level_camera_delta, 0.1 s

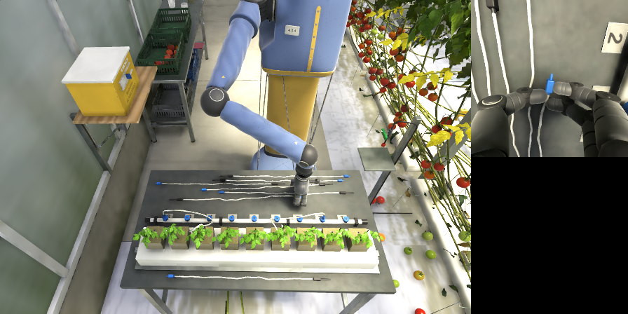R 261 1260 780, 0 100 0, -2 0 -100, 2, tips 0 -15 158, 15 14 160, -15 5 159. Base. Camera 2056, -3 77 64, 100 4 0

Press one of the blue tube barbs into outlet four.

R498475499496494499498t500502500i500497499m500499500 B500500500
